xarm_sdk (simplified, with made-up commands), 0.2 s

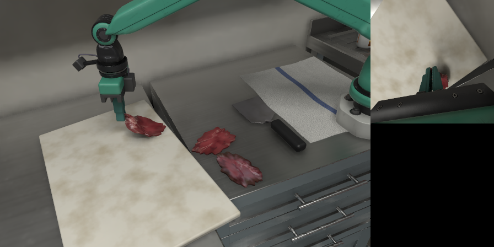R 580 275 77, 7 3 -100, 40 -92 0, 4. Camera 129 760 507, 39 -70 -60, -90 -42 -9
arm.set_servo_cartesian([579.7, 275.3, 77.1, -179.9, -4.4, 23.6])
arm.set_gripper_position(29)

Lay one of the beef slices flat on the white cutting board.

arm.set_servo_cartesian([609.6, 287.6, 53.0, -180.0, -6.5, 23.6])
arm.set_gripper_position(51)
